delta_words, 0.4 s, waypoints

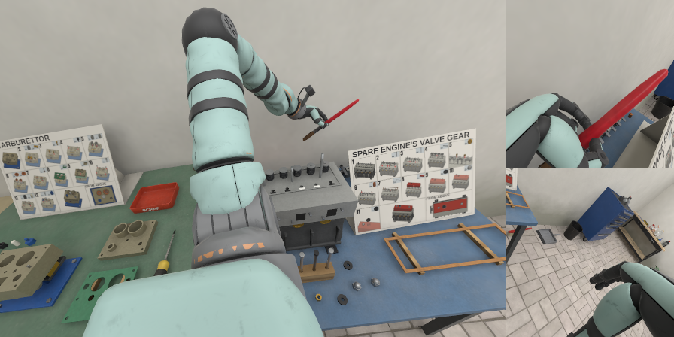R 443 291 -336, 0 100 0, 92 0 39, 81, tips 13 -10 103, 18 89 104, 3 90 105. L 208 338 586, 67 63 -39, -36 -18 -92, 4, tips 16 -27 90, 16 -49 90, 5 -38 52. Base. Head 80 39. Camera 1364, -9 64 77, 99 14 0

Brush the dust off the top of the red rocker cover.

R up 1 away 1t500500500i500500500m500500500 L left 5 down 95 away 35 tipaway 0 close 4t502481489i502516489m500500500 B500500500
